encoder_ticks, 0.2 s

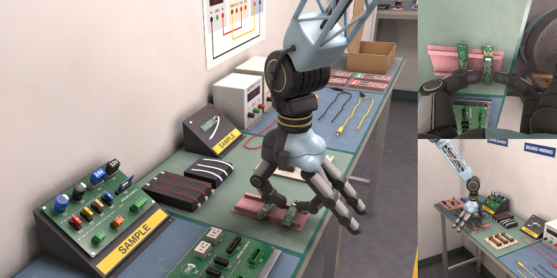R joints -24 50 -30 107 -139 -35 -36, 700 8 30, 0 -1 -100, -100 -6 0, 19, tips 0 -22 158, 30 125 157, 0 20 160, -30 125 157. Torso joints 580. Camera 477 637 507, 49 -75 -44, -85 -52 -5
1775,2614,1702,3261,469,1647,1642,19,0,-22,158,30,125,157,0,20,160,-30,125,157,580

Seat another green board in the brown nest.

1781,2624,1710,3261,478,1657,1634,18,0,-23,158,30,124,157,0,19,160,-30,124,157,580
